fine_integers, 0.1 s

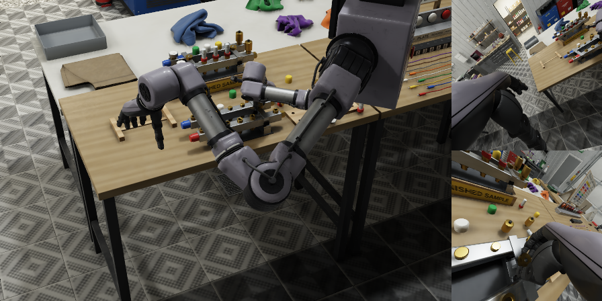R 428 -353 92, 0 1 -100, -4 -100 -1, 27, tips 16 25 124, 22 67 125, 5 67 124, -12 42 56, -28 40 51. L 480 400 458, 0 0 -100, -82 57 0, 96, tips 15 12 123, 26 -105 124, 5 -106 125, -16 -106 122, -40 -102 103. Base. Camera -134 1454 1335, 29 -74 -61, -93 -36 -1
42825,-35301,9215,-31353,642,-76,2698,1597,2503,12445,2227,6717,12542,500,6683,12394,-1168,4191,5618,-2760,3953,5138,47990,39993,45799,14496,-27832,31,9600,1504,1201,12308,2592,-10544,12443,500,-10620,12530,-1612,-10634,12168,-3973,-10203,10318,0,0,0

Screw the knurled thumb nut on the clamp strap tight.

42793,-35331,9236,-30729,-6422,-29,3780,1503,1948,12443,2325,7298,12546,500,7262,12512,-1168,4091,6018,-2760,3853,5438,48009,39986,45806,14502,-27836,31,9600,1500,1195,12310,2592,-10540,12445,500,-10616,12531,-1612,-10633,12168,-3972,-10201,10319,5,-3,-1
